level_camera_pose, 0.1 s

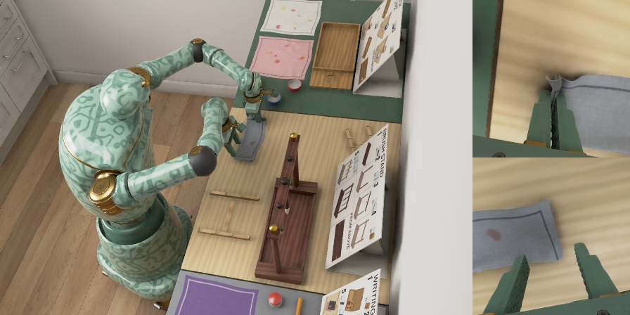R -184 1558 1229, 24 97 -6, -26 1 -97, 50. L -98 1610 1409, 7 100 -2, -25 0 -97, 4. Base. Camera 1627, -9 79 60, 99 12 0
R454890557524597494474501403050 L476903602507600498475500403004 B500500500

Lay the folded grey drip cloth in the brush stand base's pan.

R457893557516599498474502404050 L476903602507600498475500403000
